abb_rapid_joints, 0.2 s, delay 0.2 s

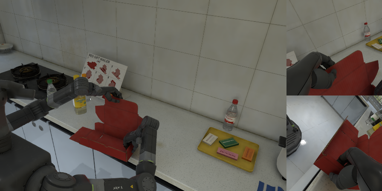R joints 63 31 -39 76 84 -97 -66, 533 -188 833, 2 -6 -100, -14 99 -6, 3, tips 15 40 122, 16 57 123, 4 57 122, -13 59 120, -27 59 108. L joints 82 14 -53 93 40 -76 58, 604 -49 1052, 23 -39 -89, -94 14 -31, 0, tips 18 -60 115, 22 -72 125, 5 -67 124, -12 -64 121, -27 -83 110. Torso joints 218. Base. Camera -220 -642 1702, 76 40 -51, 49 -87 4
T_ROB_R: MoveAbsJ [62.5,31.2,-38.8,75.8,84.0,-96.8,-66.2], vmax, fine, tool0;
T_ROB_R: g_MoveTo 2.6;
T_ROB_R: Set_thumb [14.6,39.8,122.3];
T_ROB_R: Set_index [16.4,57.4,123.2];
T_ROB_R: Set_middle [4.0,57.4,122.1];
T_ROB_R: Set_ring [-12.6,58.6,120.1];
T_ROB_R: Set_little [-26.7,58.7,108.4];
T_ROB_L: MoveAbsJ [82.3,14.1,-52.5,92.8,39.5,-76.3,57.9], vmax, fine, tool0;
T_ROB_L: g_MoveTo 0.0;
T_ROB_L: Set_thumb [18.3,-60.0,114.8];
T_ROB_L: Set_index [22.1,-72.2,125.5];
T_ROB_L: Set_middle [5.3,-66.8,124.0];
T_ROB_L: Set_ring [-12.3,-63.7,121.0];
T_ROB_L: Set_little [-27.4,-82.8,109.7];
Set_torso [217.9];
Set_base [0.0,0.0,0.0];

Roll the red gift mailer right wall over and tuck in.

T_ROB_R: MoveAbsJ [63.2,30.5,-41.7,76.8,79.9,-97.2,-64.4], vmax, fine, tool0;
T_ROB_R: g_MoveTo 0.0;
T_ROB_R: Set_thumb [20.6,73.7,103.1];
T_ROB_R: Set_index [20.3,39.2,115.6];
T_ROB_R: Set_middle [5.0,50.2,120.6];
T_ROB_R: Set_ring [-11.7,56.7,119.4];
T_ROB_R: Set_little [-27.0,59.2,108.3];
T_ROB_L: MoveAbsJ [82.1,14.1,-52.7,92.2,40.0,-76.4,57.4], vmax, fine, tool0;
T_ROB_L: Set_thumb [13.1,-77.1,101.8];
T_ROB_L: Set_index [21.4,-52.0,120.2];
T_ROB_L: Set_middle [4.6,-53.8,118.6];
T_ROB_L: Set_ring [-12.3,-63.4,121.0];
Set_torso [216.7];
Set_base [0.1,0.1,0.0];
